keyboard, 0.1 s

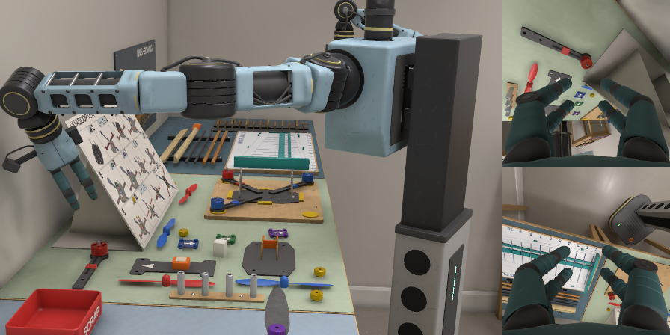R 274 254 1937, 0 100 0, 21 0 -98, 42, tips 19 -29 131, 19 29 131, -19 29 131, -19 -29 131. L -314 358 1154, 27 89 38, -49 -21 84, 38, tips 18 27 131, 19 -27 131, -19 -27 131, -19 27 131. Base. Camera 509, 1 26 97, 100 -2 0

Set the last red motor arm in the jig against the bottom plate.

L> d2 f8 w4
